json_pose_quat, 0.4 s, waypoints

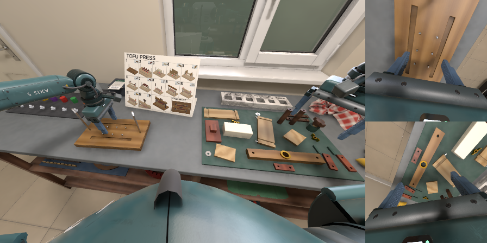R 329 -431 218, 0 1 -100, 85 52 1, 110. L 506 291 81, -1 0 -100, -99 15 1, 76. Base. Camera 110 -6 483, 69 -6 -72, -8 -100 0
{"right": {"position": [0.329, -0.431, 0.218], "rotation": [0.000, 0.490, 0.872, 0.004], "gripper": 0.110}, "left": {"position": [0.506, 0.291, 0.081], "rotation": [0.003, 0.652, -0.758, -0.002], "gripper": 0.076}, "base": [0.000, 0.000, 0.000]}

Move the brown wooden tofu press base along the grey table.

{"left": {"position": [0.509, 0.290, 0.032]}}
